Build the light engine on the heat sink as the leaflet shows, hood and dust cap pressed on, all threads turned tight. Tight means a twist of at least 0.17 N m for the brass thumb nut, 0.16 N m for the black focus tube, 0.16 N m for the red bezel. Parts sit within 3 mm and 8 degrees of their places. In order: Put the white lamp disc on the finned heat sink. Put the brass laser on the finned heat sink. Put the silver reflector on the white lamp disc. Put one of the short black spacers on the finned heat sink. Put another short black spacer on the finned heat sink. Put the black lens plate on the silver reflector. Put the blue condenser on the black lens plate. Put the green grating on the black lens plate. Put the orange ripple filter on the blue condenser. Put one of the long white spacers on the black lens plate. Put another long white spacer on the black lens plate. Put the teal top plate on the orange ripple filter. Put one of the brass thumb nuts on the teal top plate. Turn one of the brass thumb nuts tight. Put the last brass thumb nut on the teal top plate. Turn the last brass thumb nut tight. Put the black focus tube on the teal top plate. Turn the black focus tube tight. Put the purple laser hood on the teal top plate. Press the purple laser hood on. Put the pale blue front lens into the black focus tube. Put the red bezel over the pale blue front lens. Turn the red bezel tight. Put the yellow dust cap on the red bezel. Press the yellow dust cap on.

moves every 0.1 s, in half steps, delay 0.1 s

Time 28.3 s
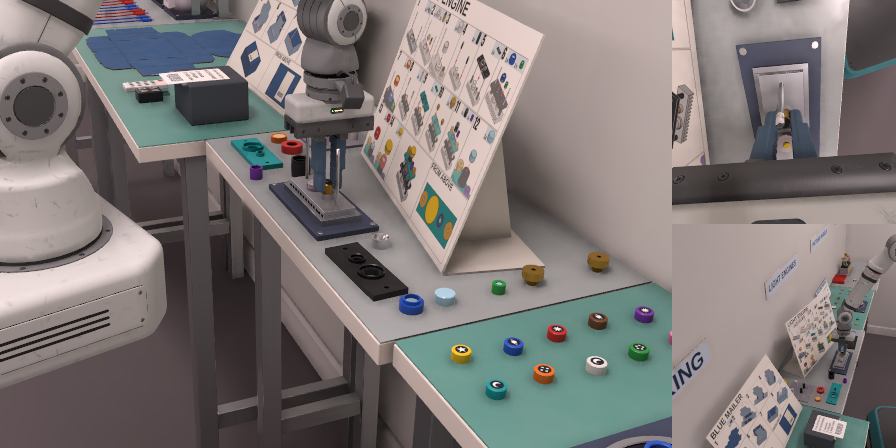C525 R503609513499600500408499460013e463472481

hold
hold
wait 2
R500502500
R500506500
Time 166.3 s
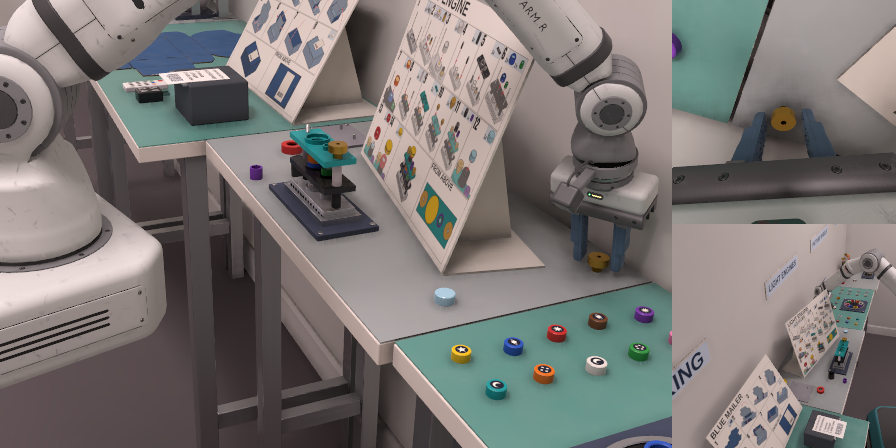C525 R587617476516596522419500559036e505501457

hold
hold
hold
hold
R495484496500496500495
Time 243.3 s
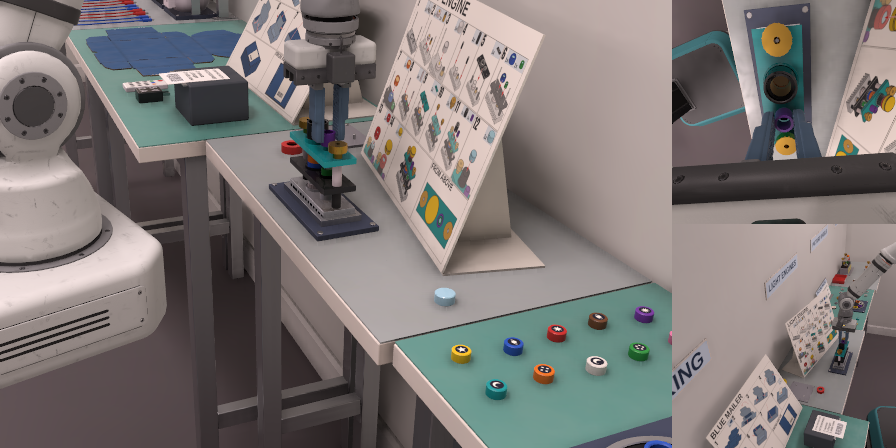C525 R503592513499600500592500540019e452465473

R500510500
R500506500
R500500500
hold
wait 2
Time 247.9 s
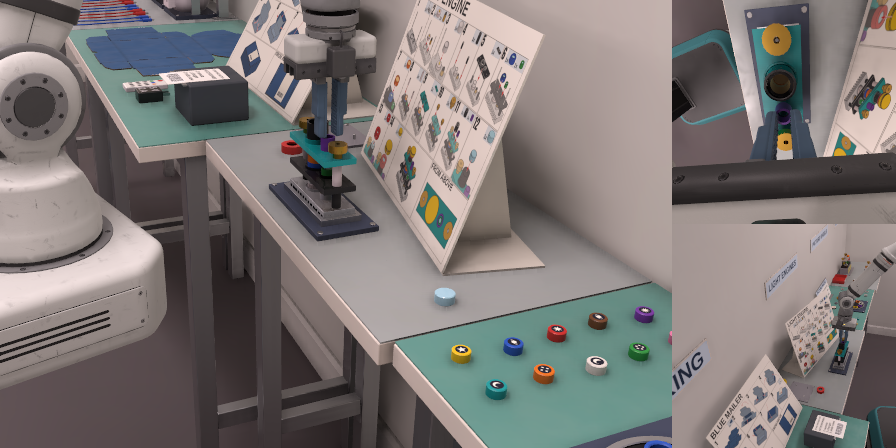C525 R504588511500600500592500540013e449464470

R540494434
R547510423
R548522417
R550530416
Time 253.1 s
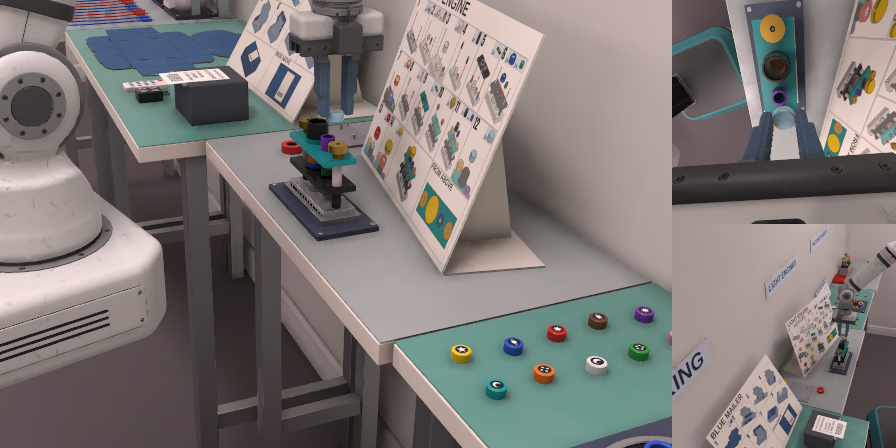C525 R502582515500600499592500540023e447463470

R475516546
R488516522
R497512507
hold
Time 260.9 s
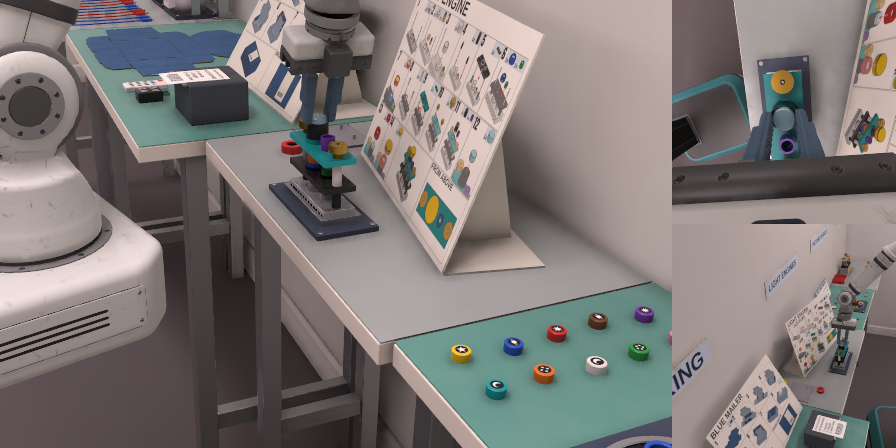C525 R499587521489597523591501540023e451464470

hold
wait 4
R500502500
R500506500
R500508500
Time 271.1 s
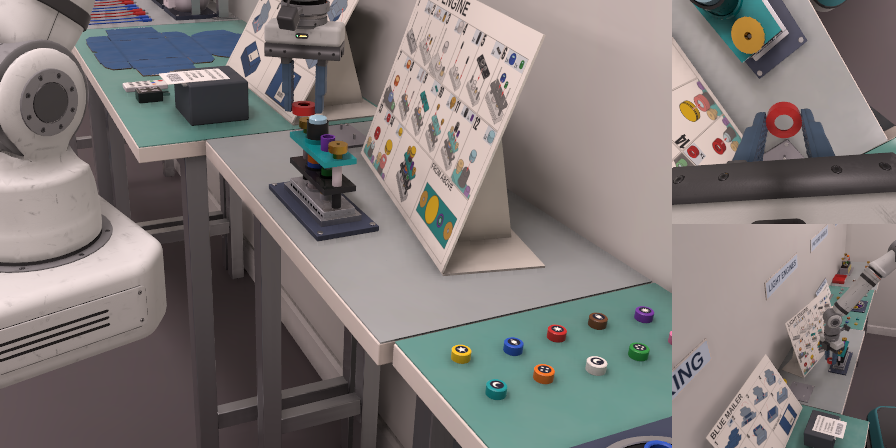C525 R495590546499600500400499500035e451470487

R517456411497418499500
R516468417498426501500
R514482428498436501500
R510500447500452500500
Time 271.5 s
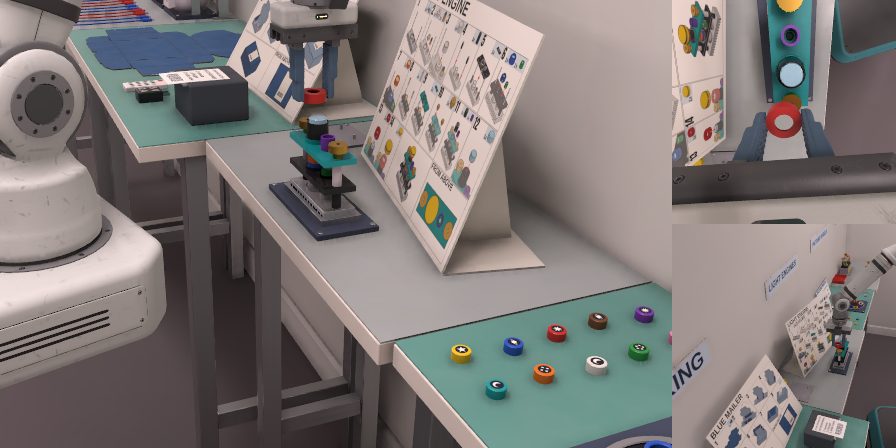C525 R498582528499600500416500445035e447464474

R507514467499468498500
R503516483
R501510494498496501500
hold
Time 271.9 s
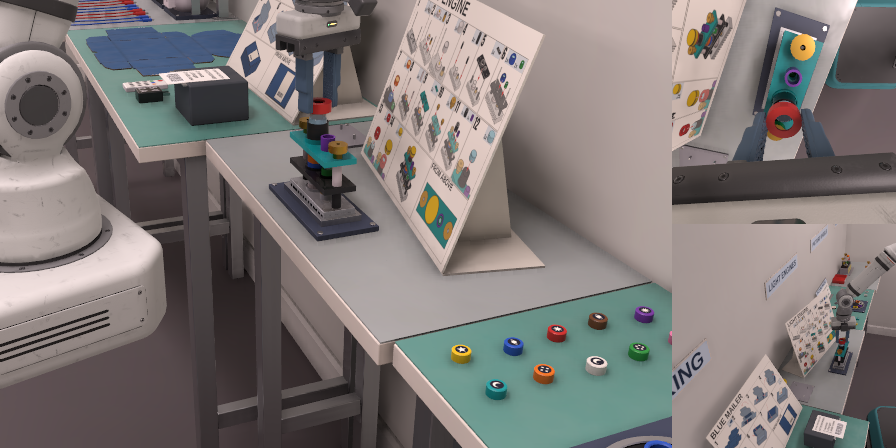C525 R499584521500600499429499430035e448464473

R500502500500500500500
hold
hold
hold
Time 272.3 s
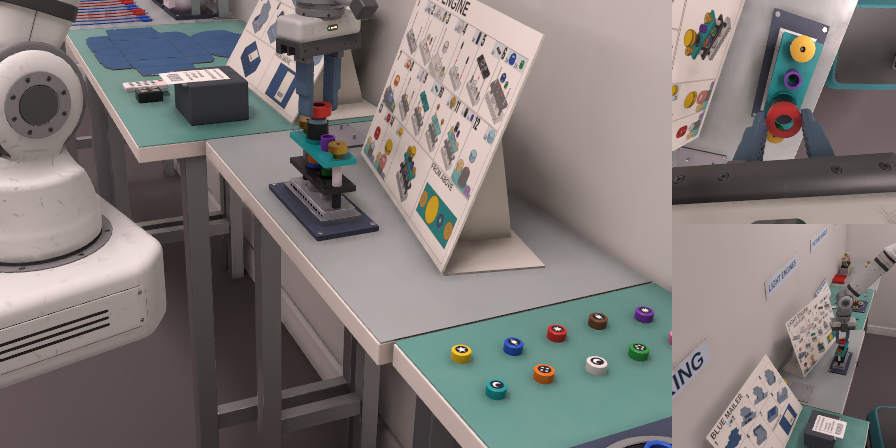C525 R499585521499600499429499430035e448464473

R500502500
R499506503
R499510503
R500512500
R499512498
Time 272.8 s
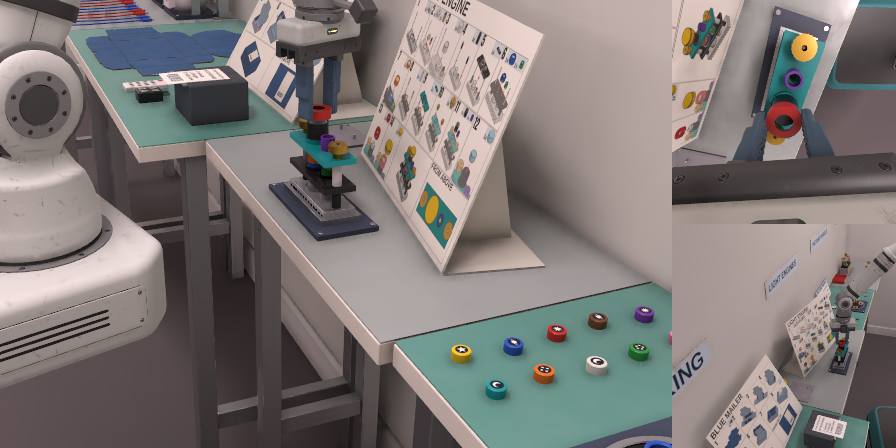C525 R499587521499600499429499430035e449465475

R500510500
R500508500
R500500500
hold
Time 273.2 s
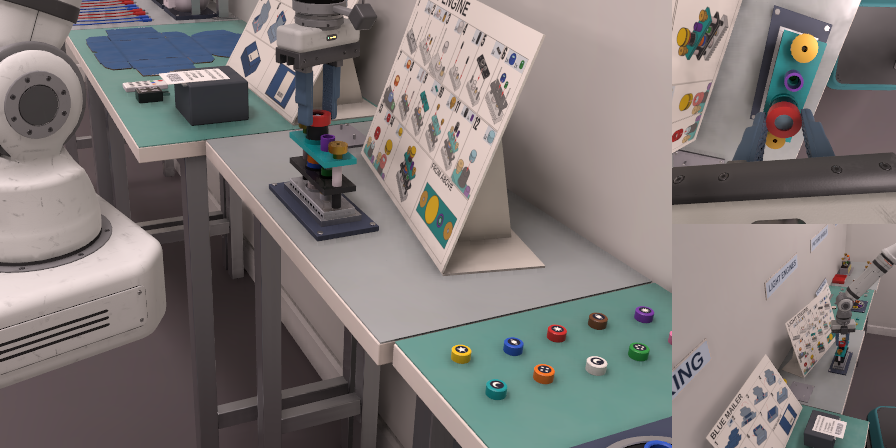C525 R499588521500600499429499430035e449465475

hold
hold
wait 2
R500500500500508500500
R501500502500546500500
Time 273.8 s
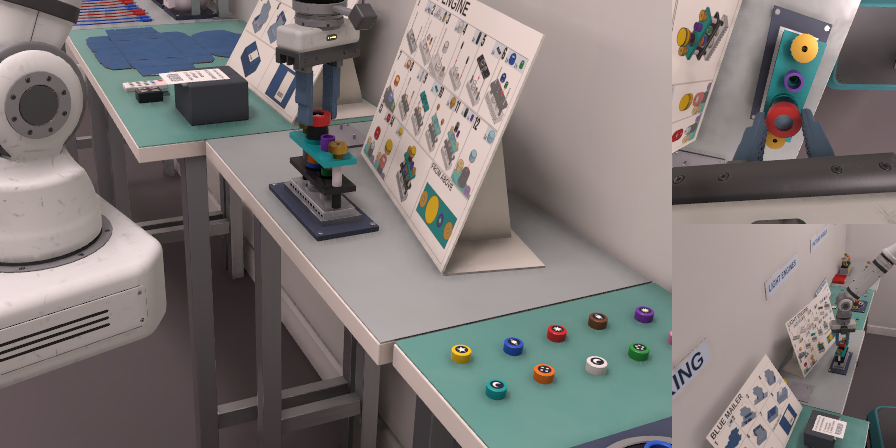C525 R499588521500600499427499431035e449465475

R501500502500586500500
R501500502500604500500
R500500500500608500500
R500500500502610499500
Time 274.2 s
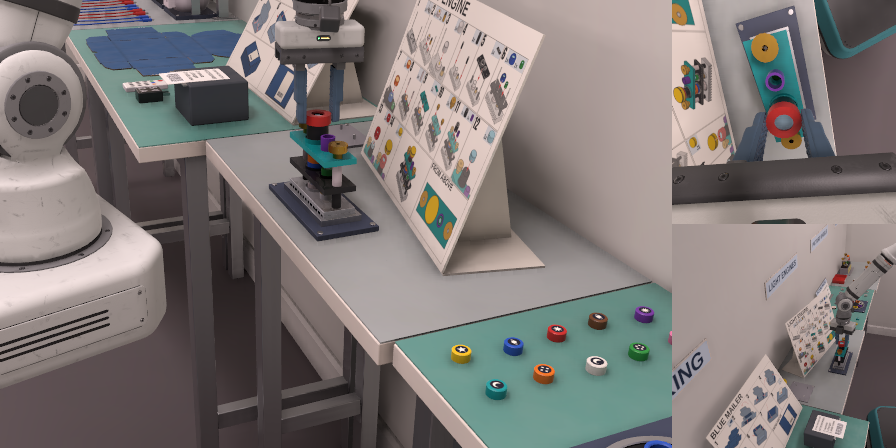C525 R499588521499600499400499496035e450465475

R500500500502610499500
R502500499501610502500
R502500499501608502500
R502500499503608501500
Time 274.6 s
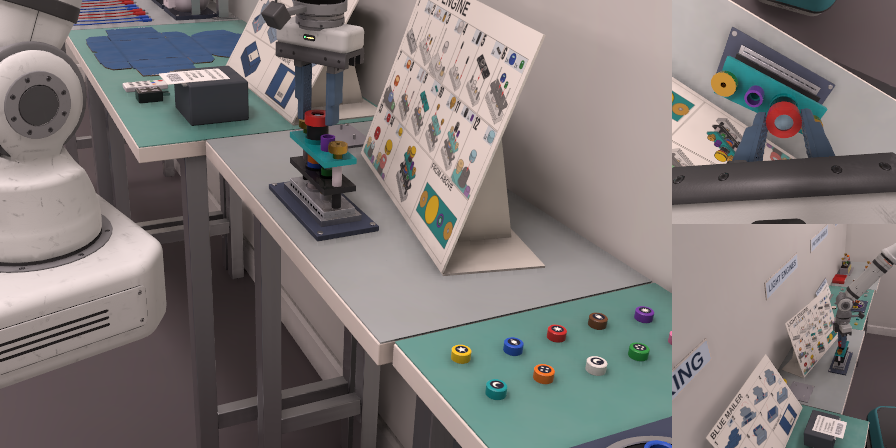C525 R499588521499600500429499570035e450465475

R500500500502610499500
R500500500501610502500
R500500500501604502500
R500500500503580501500
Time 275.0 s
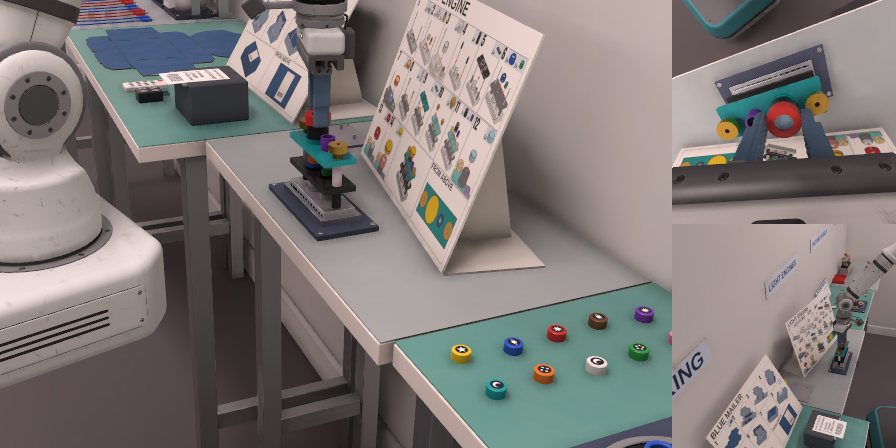C525 R499588521500600500501500600035e449465475

R500500500503552501500
R500500500503538501500
R500500500503536501500
R500500500502536499500
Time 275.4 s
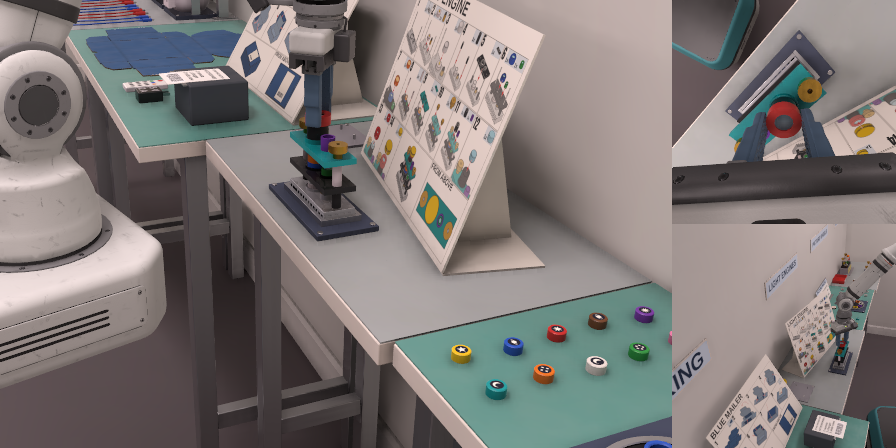C525 R499588521500600501535499594035e449465474

R500500500502542499500
R500500500503566501500
R500500500503594501500
R500500500502606499500
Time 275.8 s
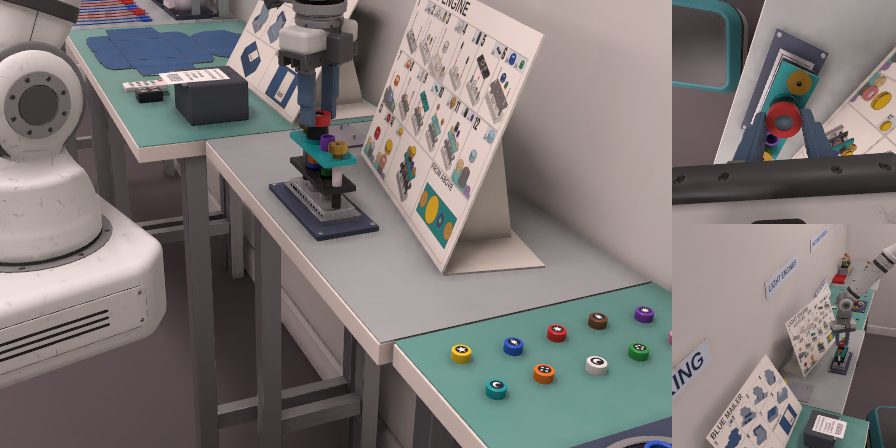C525 R499588521500600501575499566035e449465474

R500500500502608499500
R500500500502610499500
R500500500502610499500
R500500500502608499500
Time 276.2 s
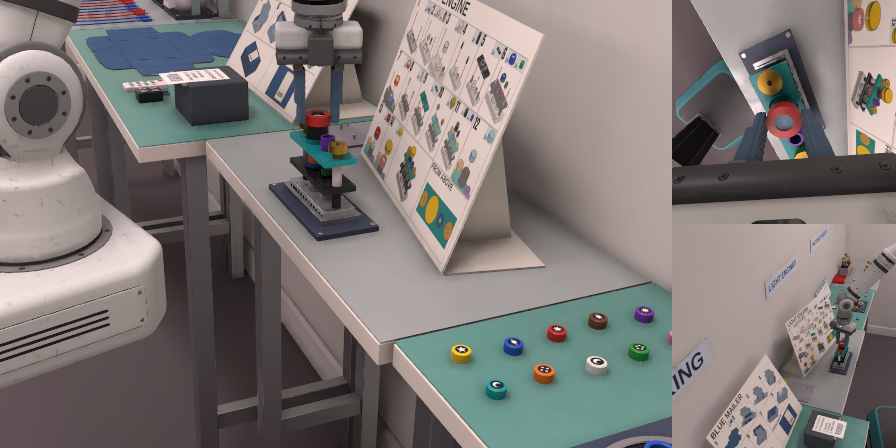C525 R499588521501600500599499490035e449465474

R500500500500602500500
R500500500500564500500
hold
R500500500499504498500
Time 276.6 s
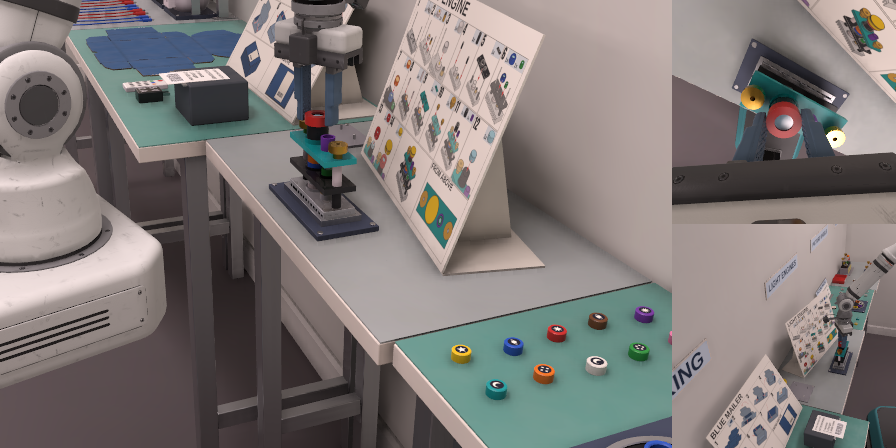C525 R499588521501600500583499445035e449465475

hold
hold
R500500500500500500510
R500500500500500500508
hold
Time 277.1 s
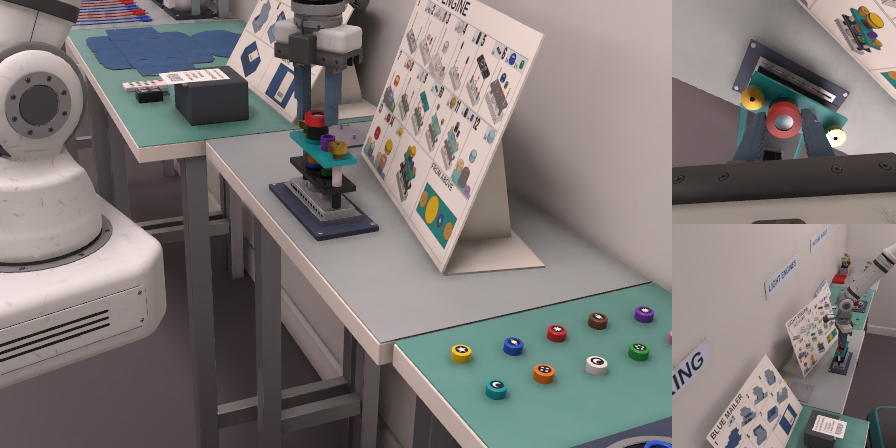C525 R499588521501600500583500444042e449465475

hold
R500500500500492500500
R500500500500454500500
R500500500500412500500
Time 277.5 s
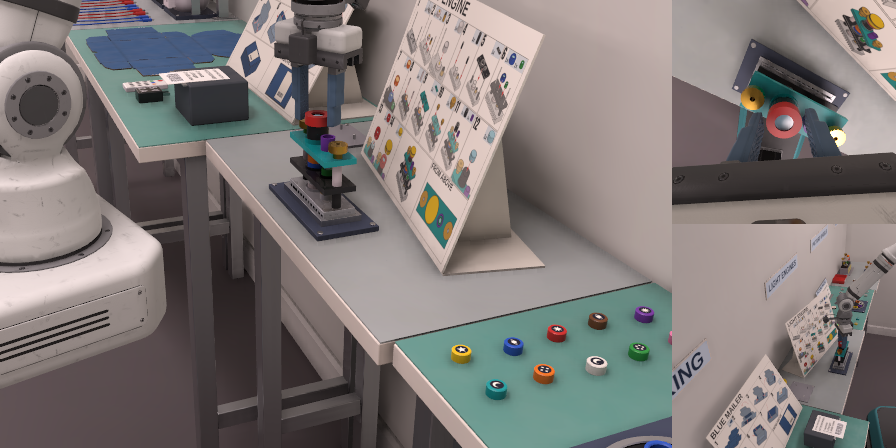C525 R499588521501600500586499450043e449465475

R500498500499392498500
R500498500499390498500
R500500500500390500500
R500500500498388501500
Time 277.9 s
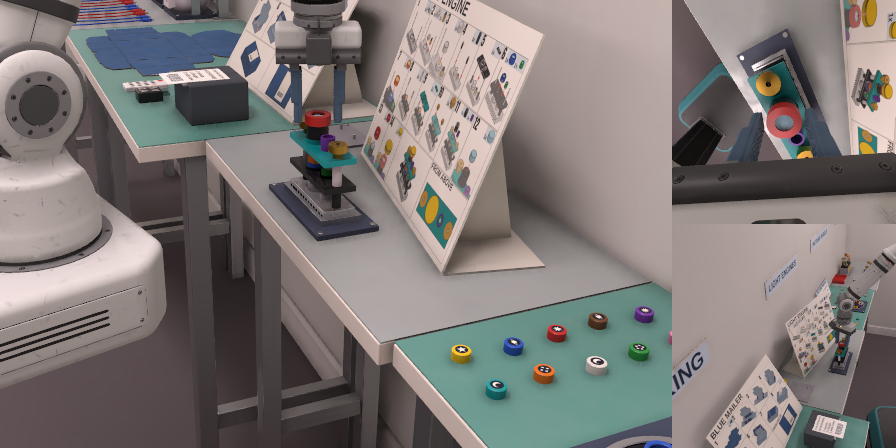C525 R499588521501600500597499526043e449465474

R500500500498388501500
R500500500500388500500
R500500500500388500500
R500498500500390500500
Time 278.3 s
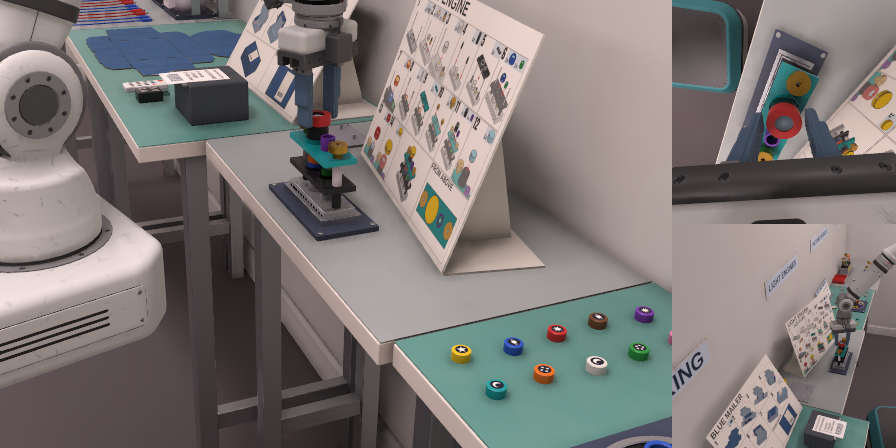C525 R499588521500600501545499589043e449465475

R500498500500390500500
R500500500500388500500
R500500500500388500500
R500500500500388500500
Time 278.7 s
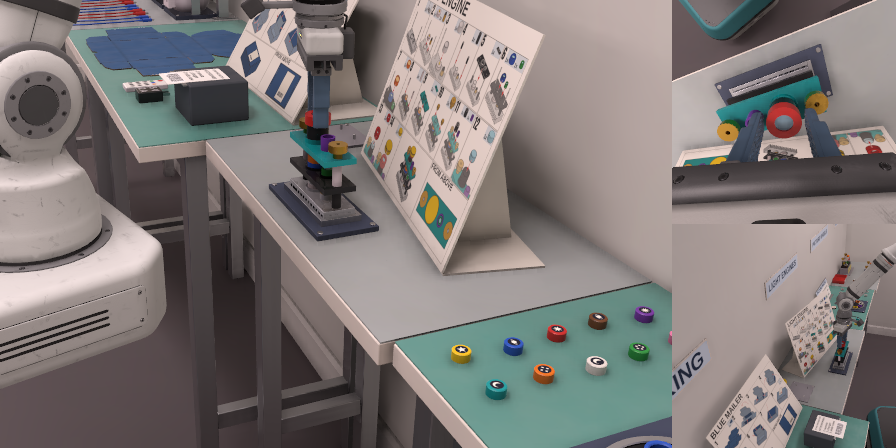C525 R499588521499600501464499593043e449465475

R499500498499388498500
R499500498499388498500
R500498500500390500500
R500498500500390500500
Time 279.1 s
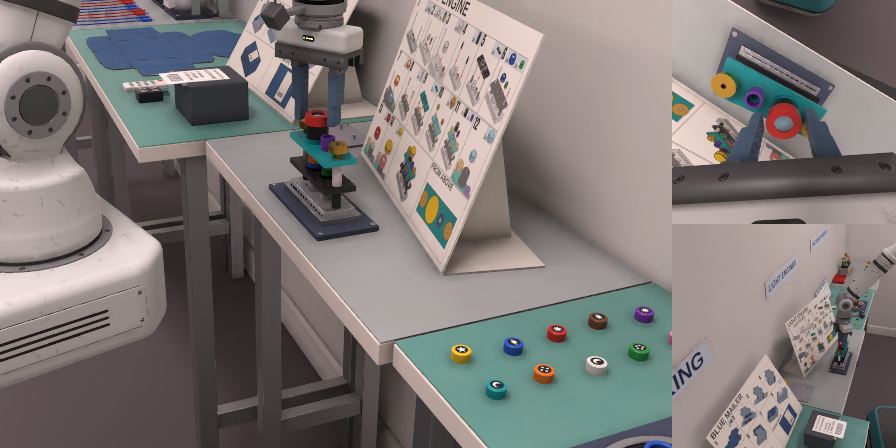C525 R499588521499600500407499536043e449465475

R500500500500388500500
R500500500500388500500
R500500500500388500500
R500500500499388498500
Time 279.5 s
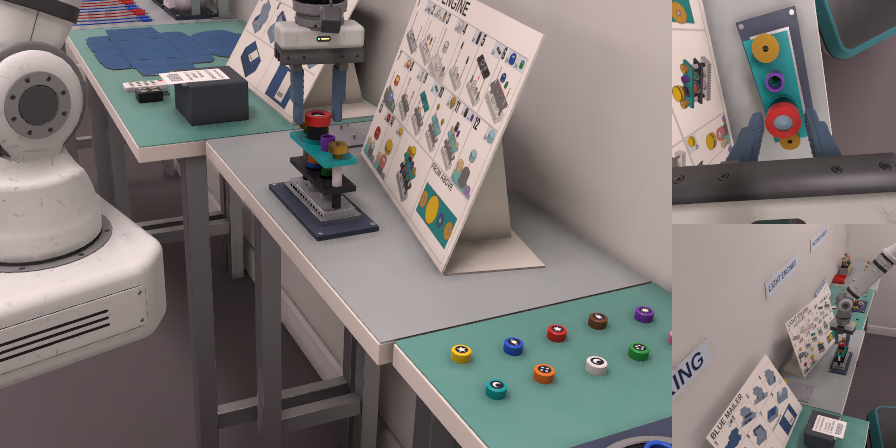C525 R499588521499600500411499455043e449465475

R500498500499390498500
R500498500500390500500
R502500499500388500500
R502500499500388500500
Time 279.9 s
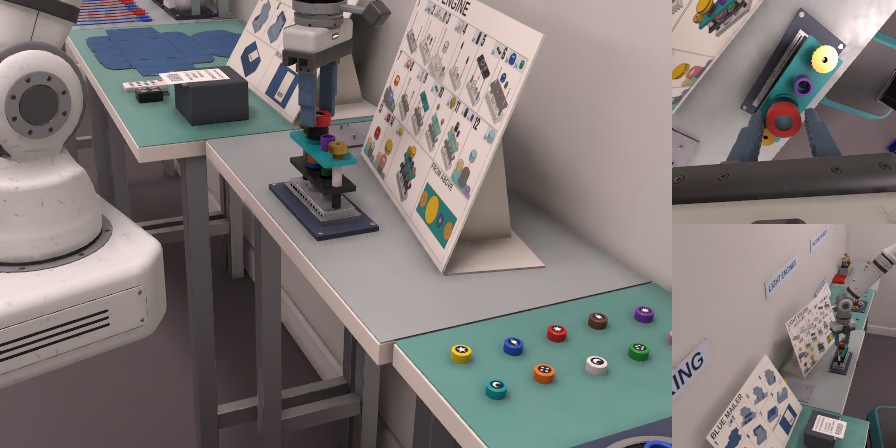C525 R499588521500600499474499404043e449465475

R500500500500390500500
R500498500500396500500
R500500500500434500500
R500500500
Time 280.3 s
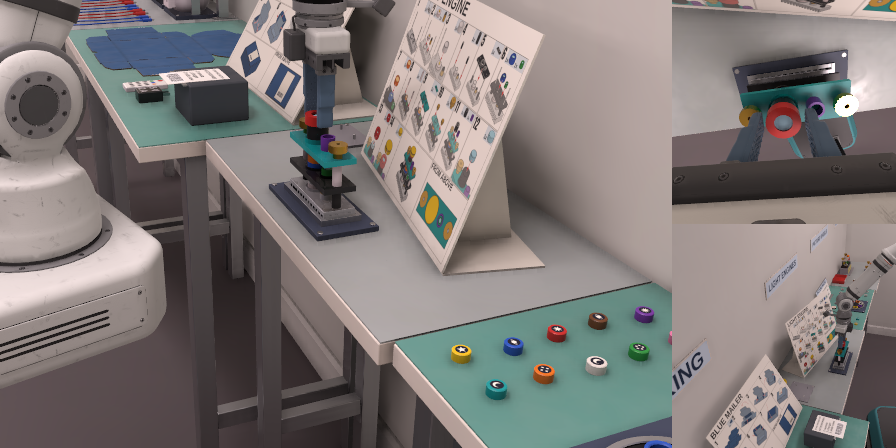C525 R499588521500600499549499413043e449465475

hold
R500500500500500500488
hold
hold
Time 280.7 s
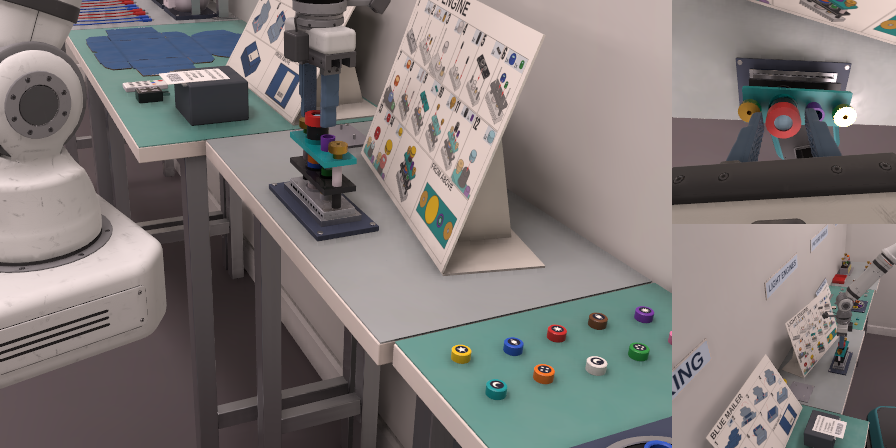C525 R499588521500600499552499415037e449465475

hold
R500498500500508500500
R500500500500546500494
R500500500500588500500
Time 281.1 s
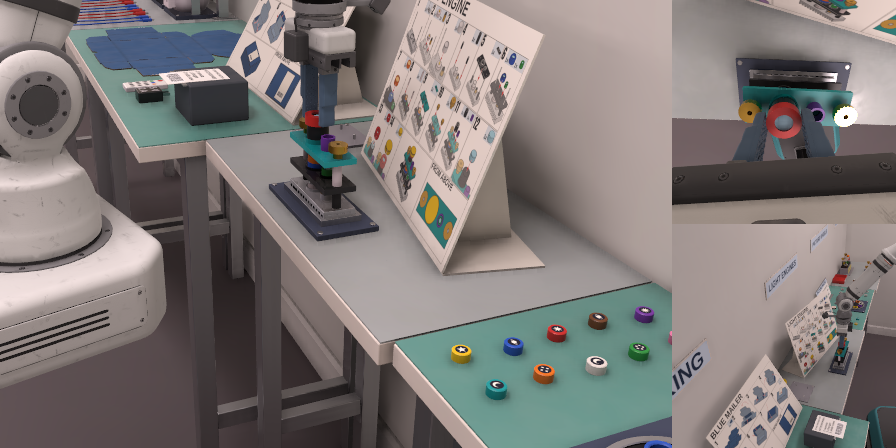C525 R499588521500600499546499411035e449465475

R500500500500608500500
R500500500500612500500
R500500500500612500500
R500500500500610500500
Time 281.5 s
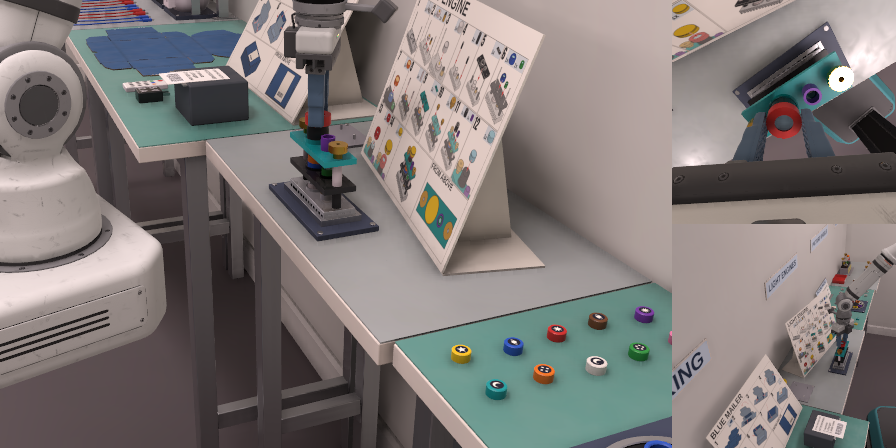C525 R499588521500600499469499405035e450465475

R500500500502610499500
R500500500502612499500
R500500500500612500500
R500500500500606500500
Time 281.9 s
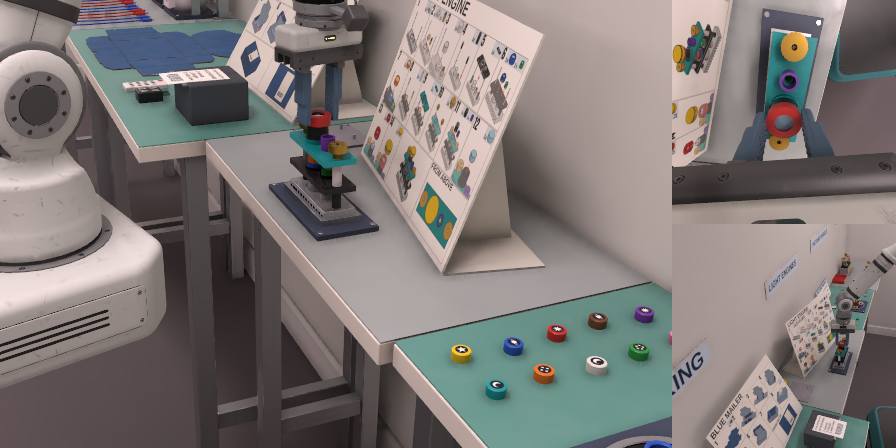C525 R499588521499600499409499459035e450465475

R500500500502580499500
R500500500502552499500
R500500500500540500500
R500500500500538500500
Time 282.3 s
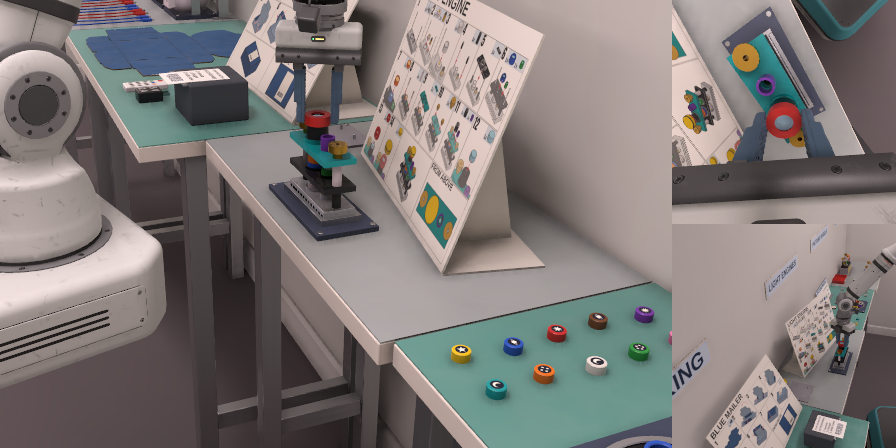C525 R499588521499600500401499512035e450465475

R500500500500536500500
R500500500500542500500
R500500500500568500500
R500500500502594499500
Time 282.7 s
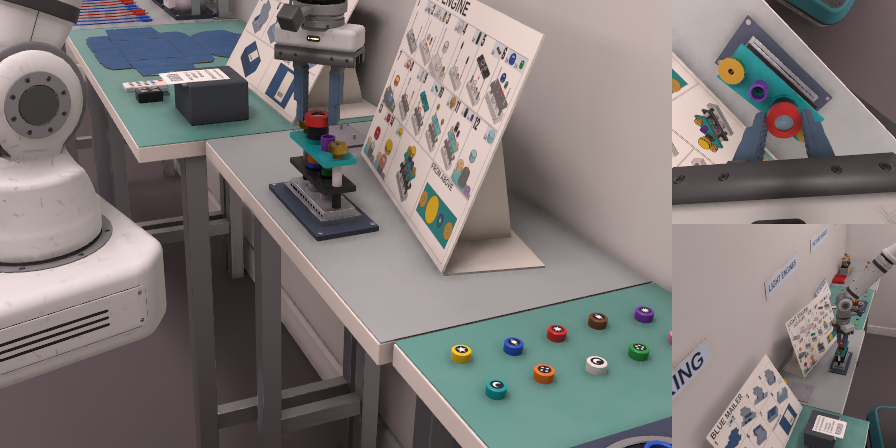C525 R499588521499600500410499543035e450465475

R500500500502608499500
R500500500500612500500
R500500500500612500500
R500500500500610500500
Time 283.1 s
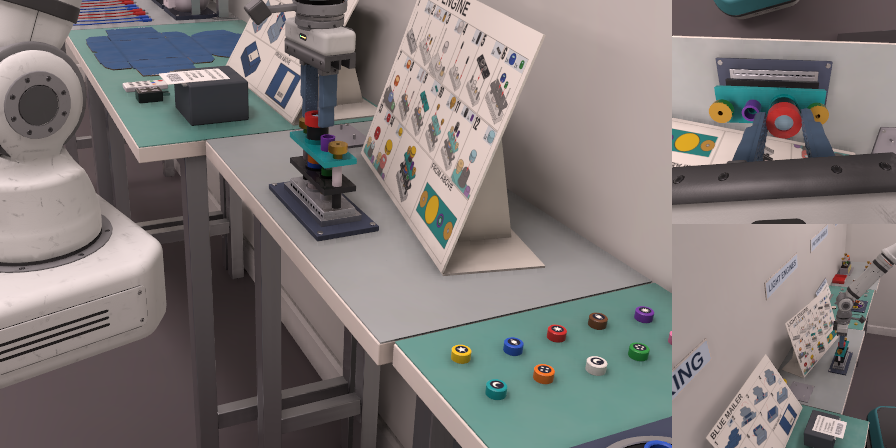C525 R499588521499600500468499595035e449465475

R500500500500610500500
R500500500500612500500
R500500500502612499500
R500500500502610499500
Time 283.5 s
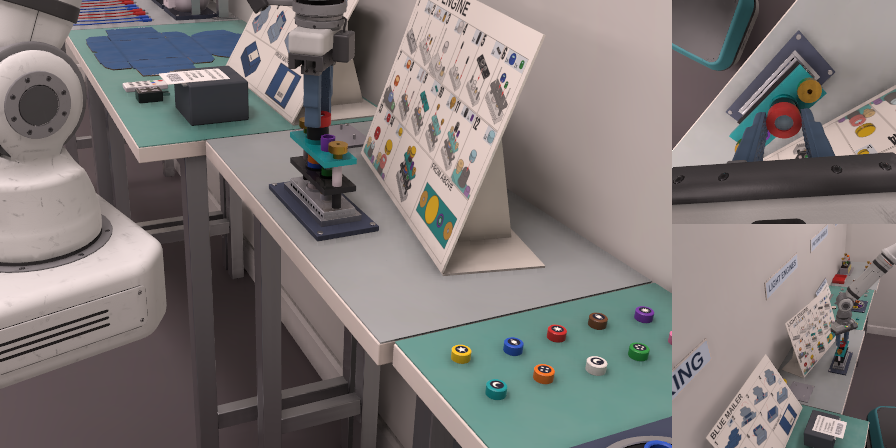C525 R499588521500600500549500587035e449465475

R500500500500610500500
R500500500500612500500
R500500500500612500500
R500500500502612499500
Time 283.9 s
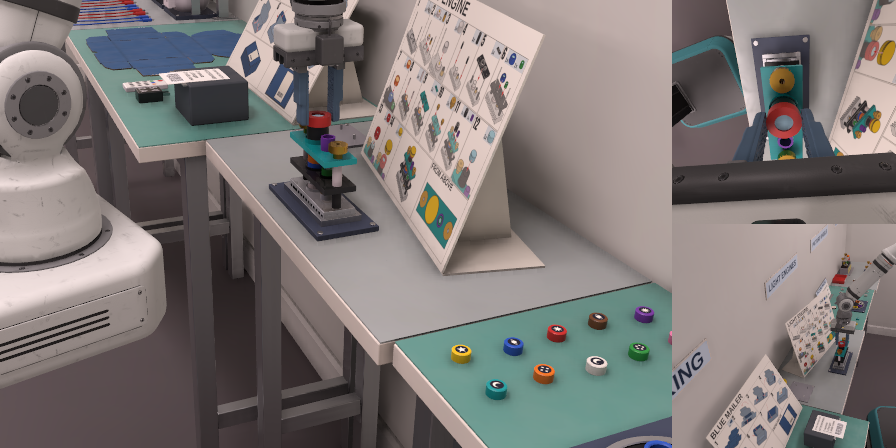C525 R499588521501600500597499523035e449465475

R500500500502612499500
R500500500500604500500
R500500500500564500500
R500500500500524500500
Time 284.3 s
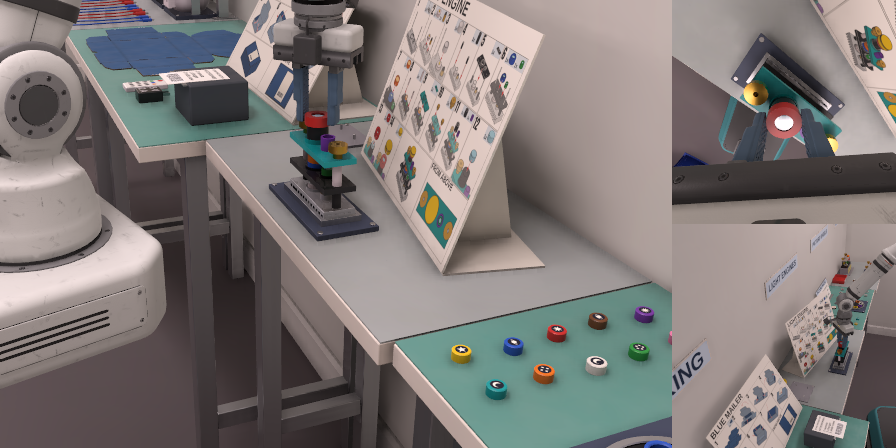C525 R499588521500600499586499448035e449465475

hold
hold
R500500500500498500510
R500500500500500500508
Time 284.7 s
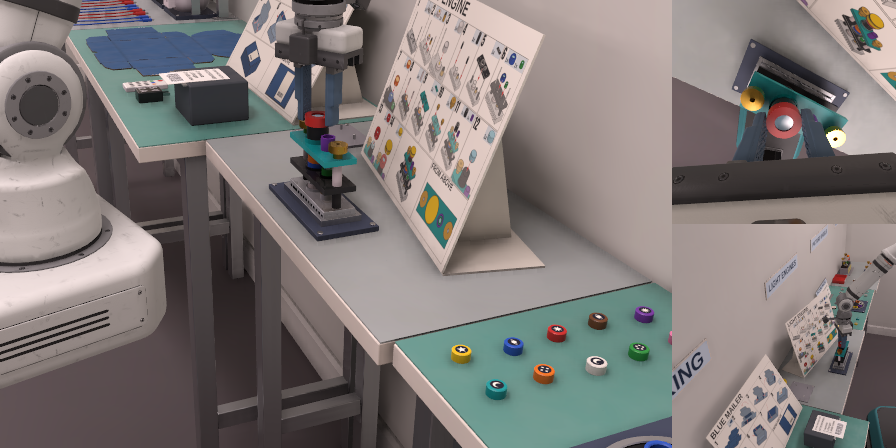C525 R499588521500600499583499445035e449465475

hold
hold
R500500500500492500500
R500500500500452500500
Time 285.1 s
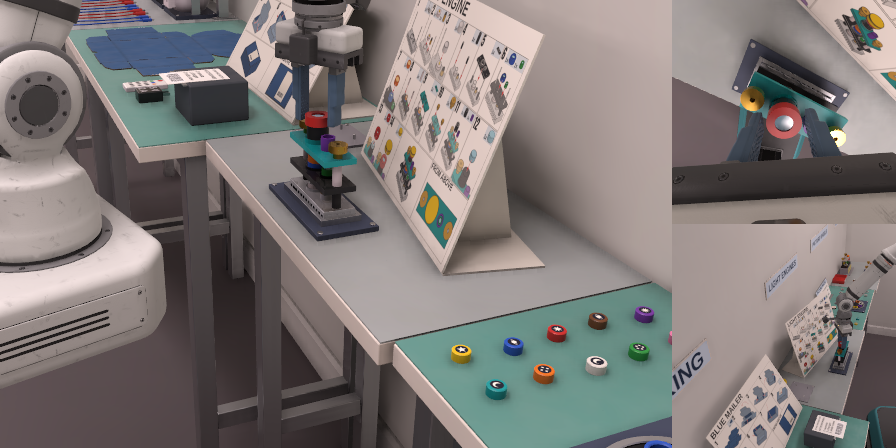C525 R499588521500600499584499446043e449465475

R500498500500412500500
R500498500500392500500
R500500500500388500500
R500500500500388500500
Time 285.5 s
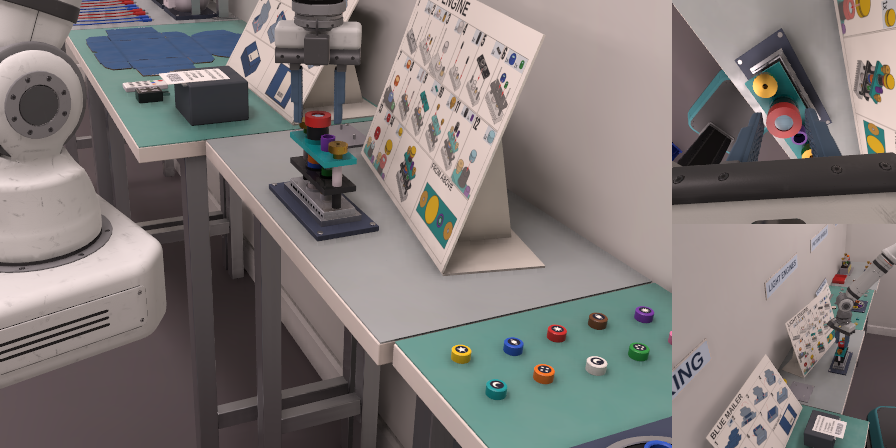C525 R499588521501600500599499517043e449465475

R500500500500390500500
R500500500500390500500
R499500498500388500500
R499500498500388500500
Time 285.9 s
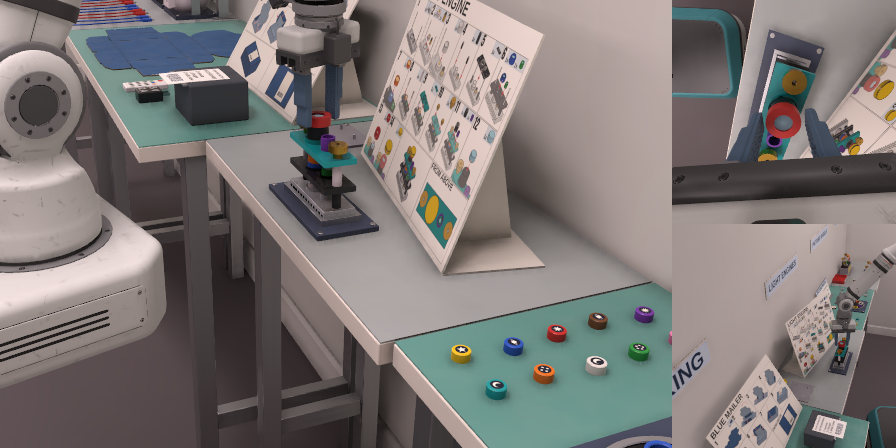C525 R499588521500600501554499584043e449465475

R500498500500390500500
R500500500500390500500
R500500500500388500500
R500500500499388498500
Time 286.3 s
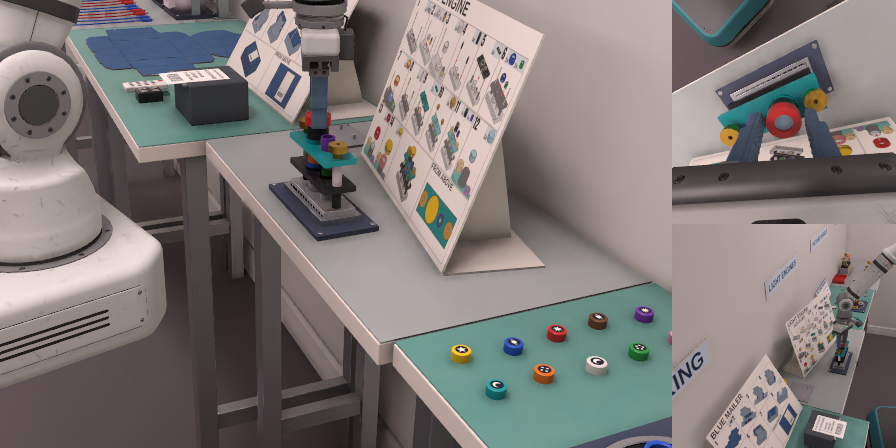C525 R499588521499600501473499596043e449465475

R500500500499388498500
R500500500500388500500
R500498500500390500500
R500498500500390500500
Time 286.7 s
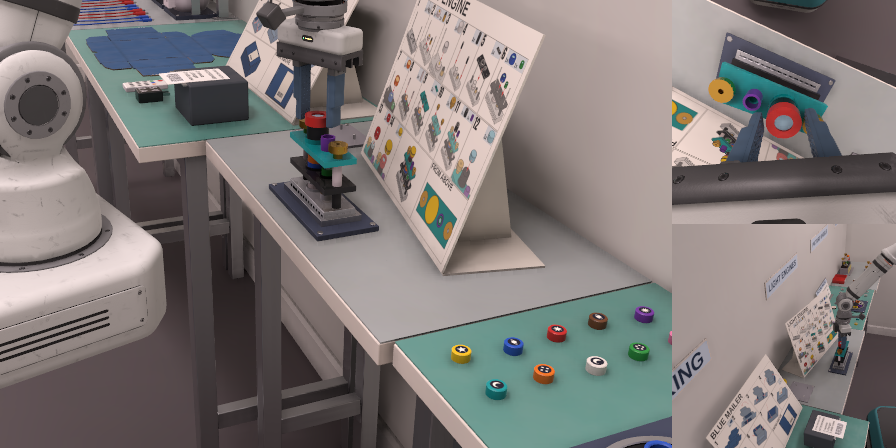C525 R499588521499600501411499545043e450465475

R500500500499388498500
R500500500499388498500
R499500498500388500500
R499500498500388500500
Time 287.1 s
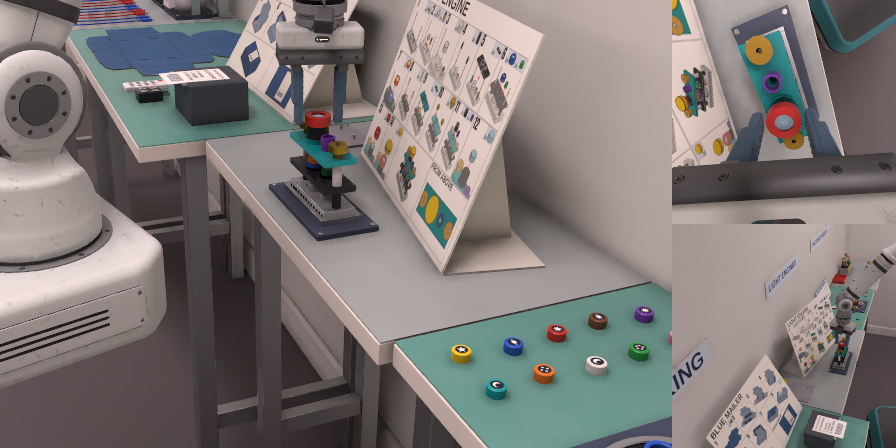C525 R499588521499600500407499464043e450465475

R500500500500390500500
R500498500499390498500
R500498500499388498500
R500500500500388500500
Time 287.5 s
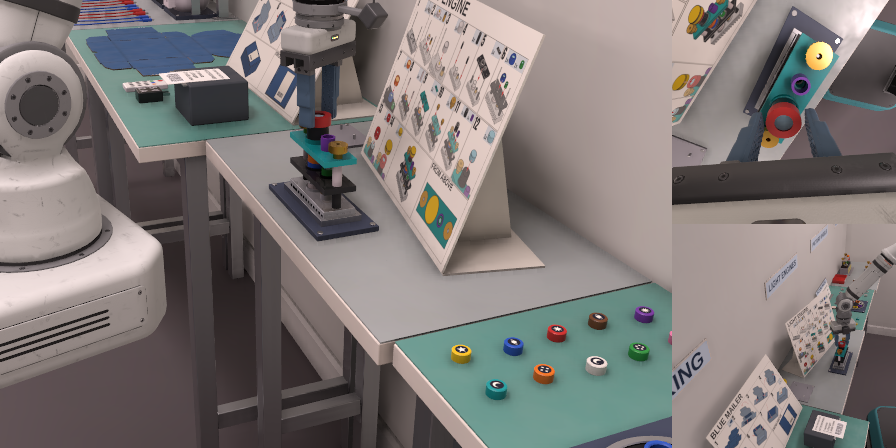C525 R499588521500600499464499407043e449465475

R500500500500388500500
R500500500500390500500
R500500500500396500500
R500500500500434500500
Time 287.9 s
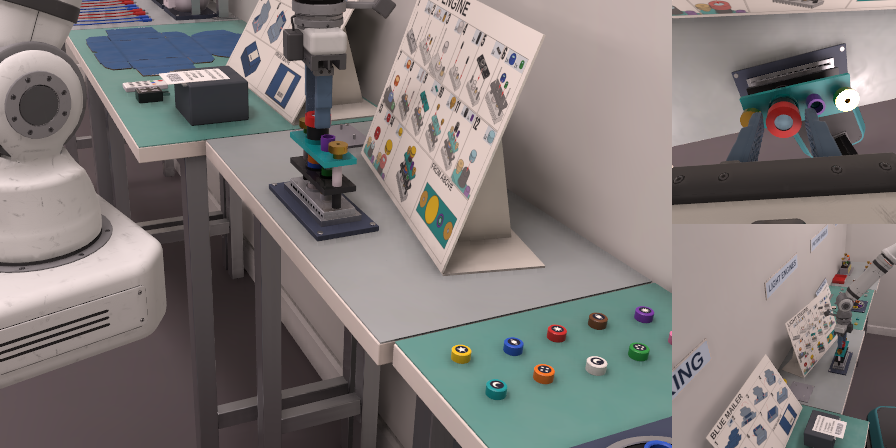C525 R499588521500600499544499410043e449465475

hold
hold
R500500500500500500488
hold
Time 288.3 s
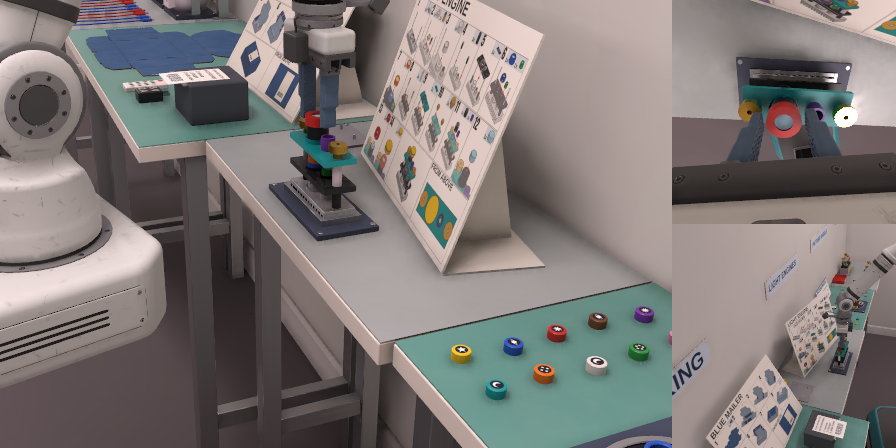C525 R499588521500600499553499415043e449465475

hold
hold
hold
hold
R500498500500508500494
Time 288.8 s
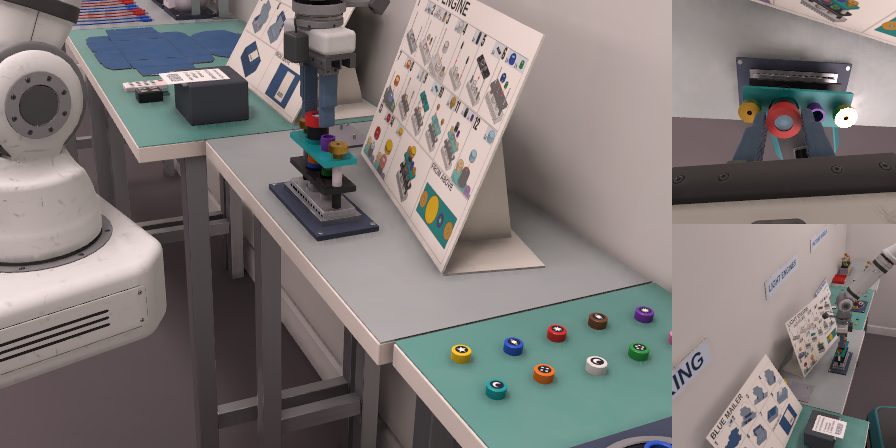C525 R499588521500600499553499415035e449465475

R500500500500548500500
R500500500500588500500
R500500500500606500500
R500500500500610500500
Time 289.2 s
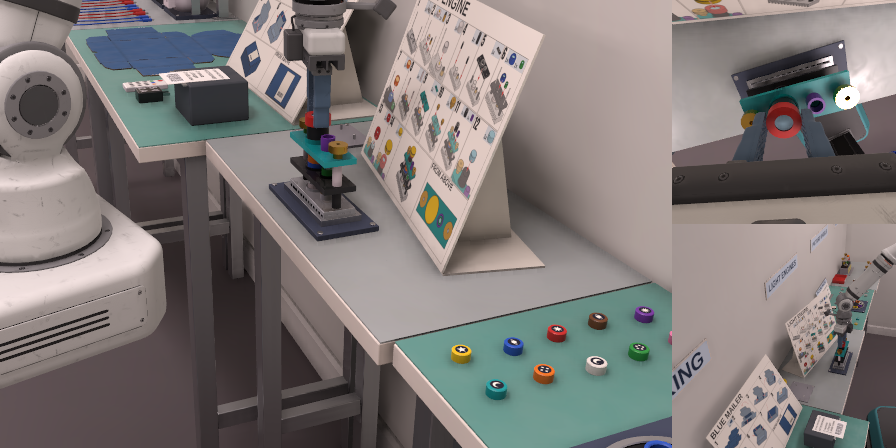C525 R499588521500600499501499400035e449465475

R500500500500612500500
R500500500500612500500
R500500500500612500500
R500500500500612500500
